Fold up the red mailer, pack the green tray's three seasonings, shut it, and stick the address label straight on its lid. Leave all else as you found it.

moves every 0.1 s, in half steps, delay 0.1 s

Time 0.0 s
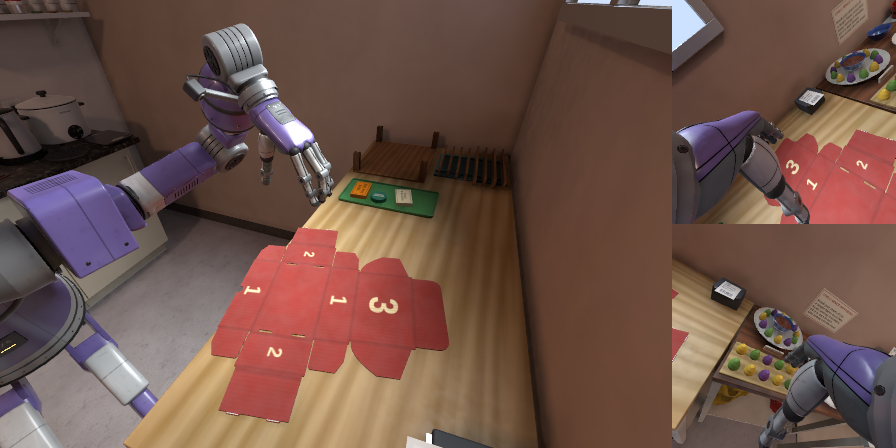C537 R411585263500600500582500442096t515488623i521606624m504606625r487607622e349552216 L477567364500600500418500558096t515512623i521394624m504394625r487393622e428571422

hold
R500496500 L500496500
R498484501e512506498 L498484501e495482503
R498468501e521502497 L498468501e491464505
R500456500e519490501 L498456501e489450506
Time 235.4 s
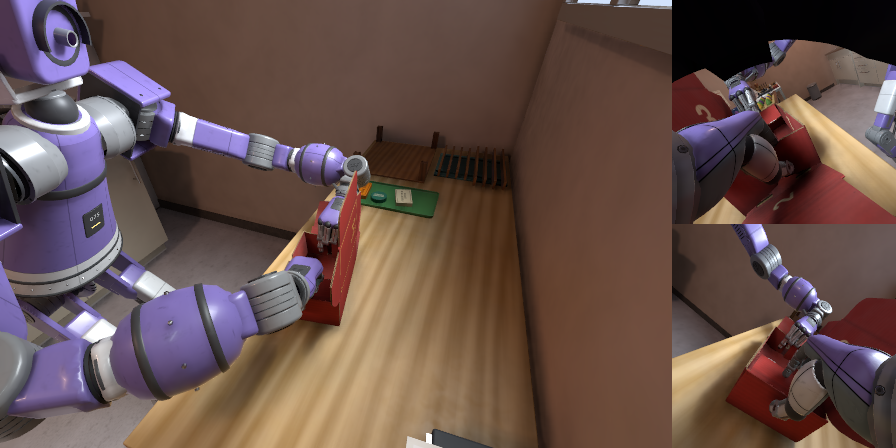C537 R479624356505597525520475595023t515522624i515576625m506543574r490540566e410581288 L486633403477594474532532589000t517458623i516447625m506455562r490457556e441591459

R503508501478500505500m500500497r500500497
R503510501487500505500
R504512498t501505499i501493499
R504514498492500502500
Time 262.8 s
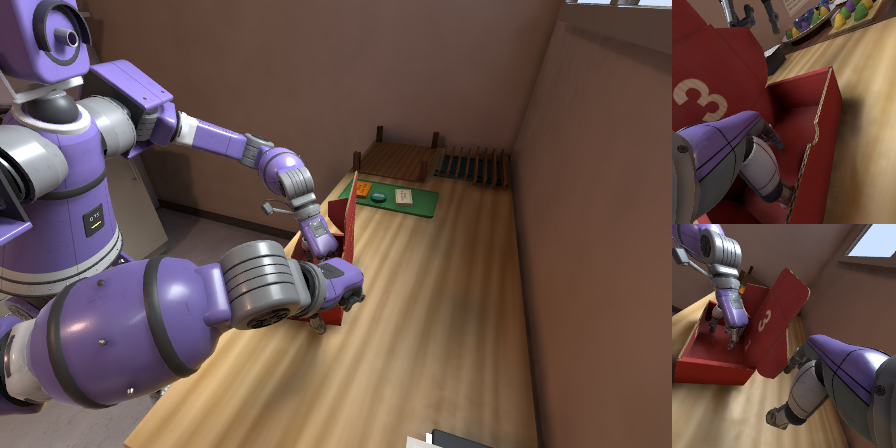C537 R496604330509599511562486577040t515510625i515584625m507544574r490540566e409565282 L484637384501600499441501581041t515493624i515417626m507457574r490460566e434595469

R471502505502510499500 Lt500496500i500502500m500500499
R463504507504516498500 Lt500492500i500507500m500500497r500500498
R457506512504522495500 Lt501491500i501507500r500500497
R454508520506524494500 Lt501492500i501505500m500500497
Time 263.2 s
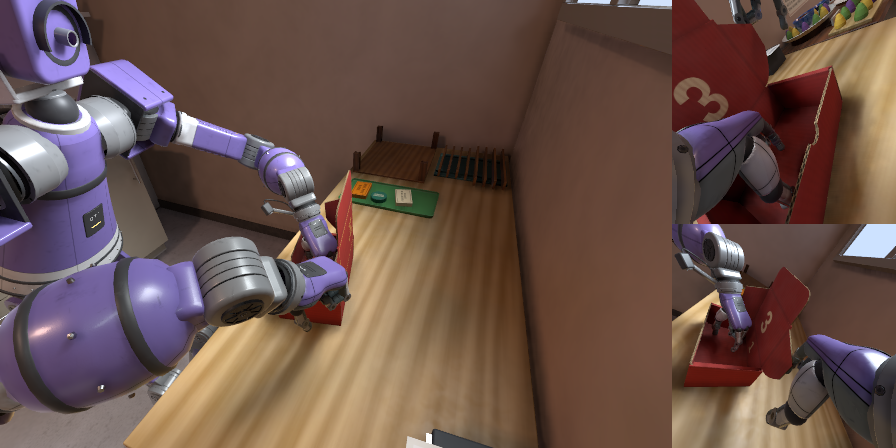C537 R489604331511599511567484573040t515510625i515584625m507544574r490540566e403565277 L484637384501600499441501581041t515494624i515418625m507457573r490460565e434595469

R455508531506526494500e459488475 Lt501493500i501503500m500500497r500500497
R460506540506528494500e470492482 Lt500494500i500501500m500500497
R466504550507530492500 Lt500495500r500499498
R476504556507532492500i501500501 Li501500500m499500500r500499500
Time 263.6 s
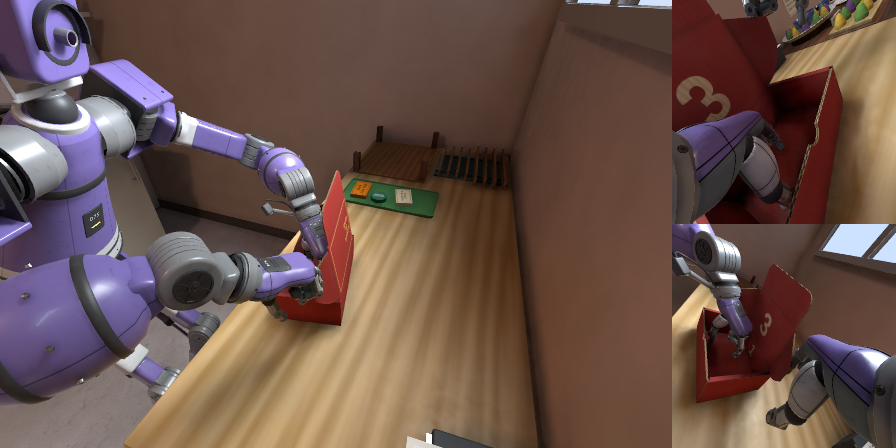C537 R480606337518598512579478557039t515510625i514584625m507544574r490540566e394563271 L485637384501600499441501581042t515495624i515418625m507457569r490460562e434595469

R491502562506532490500i501501501 Lt501496501m500500502r500500501
R503500564505532488500 Li501499501r500500502
R515498560503532489500i501501500 Lm500500502r500501502
R524498557504530491500 L497530506501500502500m500500502
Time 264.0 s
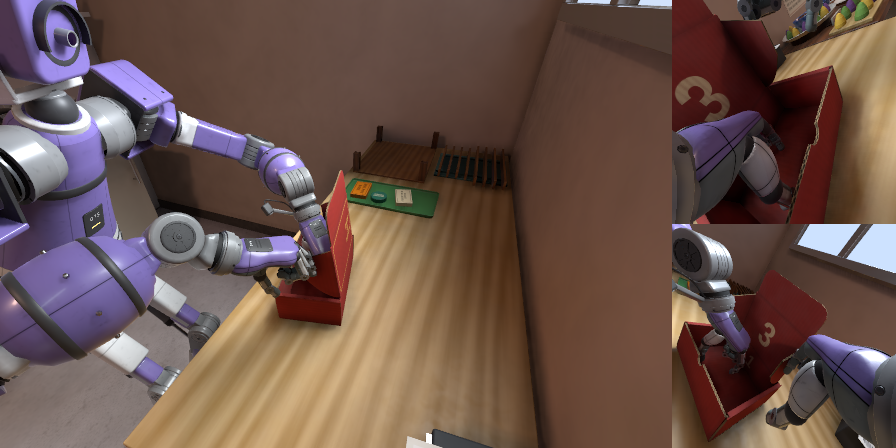C537 R476606349528595511588470535040t515509625i514584626m507544574r490540566e397569274 L485637384501600500441501581042t515494624i515418625m506457570r490459562e434595469

R530502552502530492500 Lt500496500r500500501
R536504542501528490500 Lt500495500i500502500
R541504533500520491500e544518547 Lt500493500i500503500m500500498r500499499
R540506524501512493500i501502500e532512537 Lt500494500m500500497r500500498
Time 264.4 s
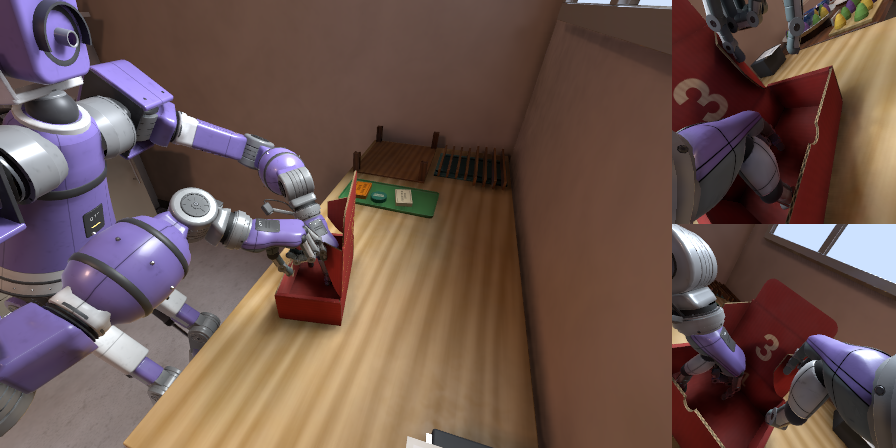C537 R482605360537593506591462514039t515509625i515583626m507544574r490540566e408577285 L485637384501600499441501581041t515494624i515418625m506457572r490459564e434595469

R539506513499506494500e520506523 Lt500495500i500502500r500500498
R533506507500502496500i501503499 Li500501500m500500499
R524504503 Lt500496500m500500501r500500501
R516504500 Li500500501
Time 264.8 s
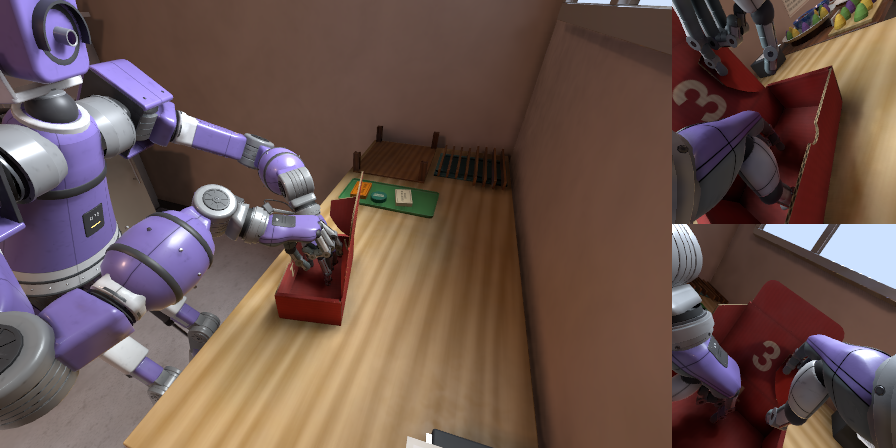C537 R489606363542591504590458509039t515509625i516583626m507544574r490540566e413579291 L484637384501600499442501581042t515494624i515417625m506457569r490459562e434594469

R512504500 Lt500497501m500500502
Ri499503500 Lr500500501
Li500499500r500500501
Lt500496501i501500500m500500501
